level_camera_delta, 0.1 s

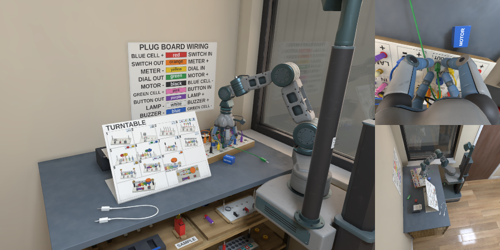R 198 541 1292, 0 100 0, -99 0 -11, 35, tips 0 -25 158, 25 0 158, 0 29 158, -25 0 158. Base. Camera 610, 1 33 94, 100 -2 0

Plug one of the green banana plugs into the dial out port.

R499476500500500500499t500499500i500500500m500499500r500500500 B500500500
